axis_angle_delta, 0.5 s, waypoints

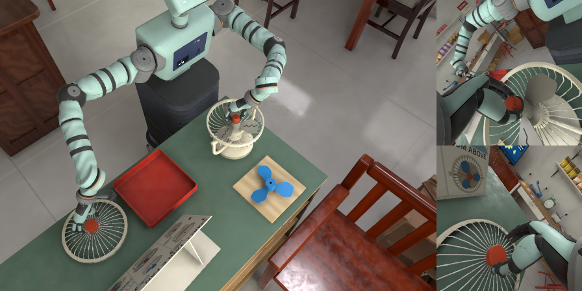R 415 -736 93, 0 0 -100, 23 -97 0, 58, tips 13 4 105, 18 75 106, 3 75 106. L 490 -89 180, 0 1 -100, 55 83 1, 27, tips 13 -20 104, 18 -60 105, 3 -60 106. Base. Camera 1000 -688 1230, -38 37 -85, 69 72 1

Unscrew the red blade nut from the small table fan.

right position: 0.0 0.0 0.0; thumb: 0.0 0.0 0.0; index: 0.0 0.1 0.0; middle: 0.0 0.0 0.0
left position: -0.1 -0.1 0.0; rotation: 0.00 0.01 1.00 24.5; gripper: 1.0; thumb: 0.1 -1.0 -0.2; index: -0.1 0.6 -0.1; middle: 0.0 0.5 -0.1
base: 0.0 0.0 0.0
